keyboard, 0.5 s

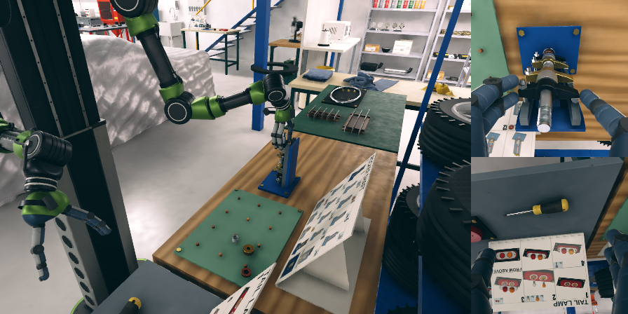R -354 502 464, 50 82 -29, 50 0 86, 126, tips 0 -75 146, 12 74 147, -12 74 147. L 193 501 1013, 8 99 -7, 59 1 81, 72, tips 0 45 145, 12 -44 147, -12 -44 146. Base. Camera 1581, 0 49 87, 100 -1 0

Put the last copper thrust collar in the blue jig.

L> a26 r19 w18 z4
